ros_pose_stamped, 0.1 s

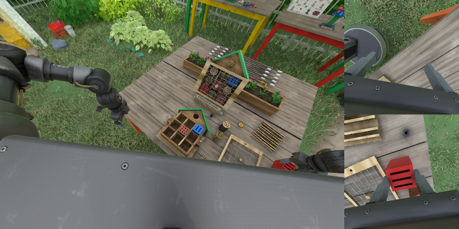R 240 -597 116, 0 0 -100, -61 -79 0, 53. L 390 325 160, 0 0 -100, 100 7 0, 110. Base. Camera 115 7 777, 48 6 -88, 12 -99 0
right_pose: {position: {x: 0.2399, y: -0.5969, z: 0.1158}, orientation: {x: 0.946, y: -0.325, z: 0.001, w: 0.002}}
right_gripper: {position: 0.0531}
left_pose: {position: {x: 0.3903, y: 0.3249, z: 0.1602}, orientation: {x: 0.683, y: 0.730, z: -0.002, w: 0.002}}
left_gripper: {position: 0.1100}
base: {forward: 0.0000, left: 0.0000, turn_left: 0.000}

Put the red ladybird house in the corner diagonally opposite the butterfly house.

right_pose: {position: {x: 0.2546, y: -0.5545, z: 0.1239}, orientation: {x: 0.946, y: -0.324, z: 0.002, w: 0.002}}
right_gripper: {position: 0.0433}
left_pose: {position: {x: 0.3904, y: 0.3251, z: 0.1601}, orientation: {x: 0.683, y: 0.730, z: -0.002, w: 0.002}}
base: {forward: -0.0002, left: 0.0000, turn_left: 0.000}
